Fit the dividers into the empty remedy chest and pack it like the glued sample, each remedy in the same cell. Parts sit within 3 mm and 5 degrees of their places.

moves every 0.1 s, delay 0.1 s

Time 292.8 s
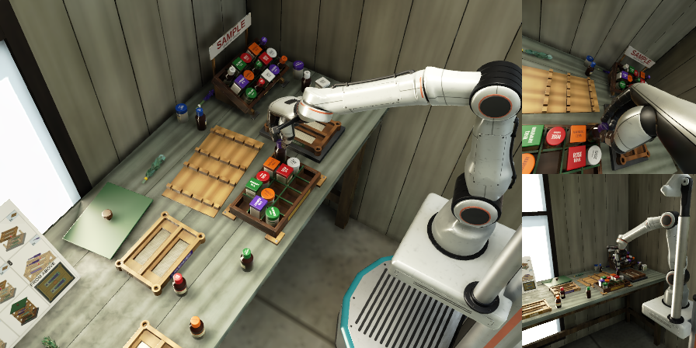C552 R513788511499600502455498589010t521550676i534585678m508577677r486561580l469559572e622683448

R501499500
hold
R501501500
R501504499500501501500
R501510499
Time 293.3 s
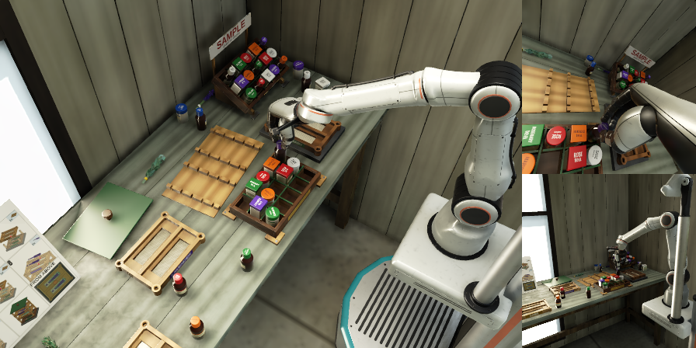C552 R513788511499600502455498589010t521550676i534585678m508577677r486561580l469559572e622683448

R501516500
R501518500
R501516500
R501511500
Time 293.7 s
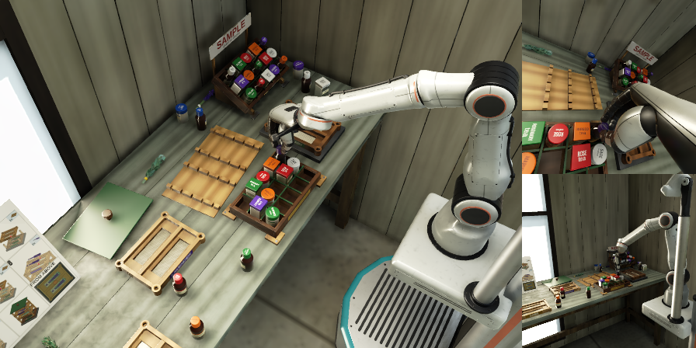C552 R513795511498600502456498590010t521550676i534585678m508577677r486561580l469559572e619683449

R501507500
R501505500
hold
Rt502507498i499492497
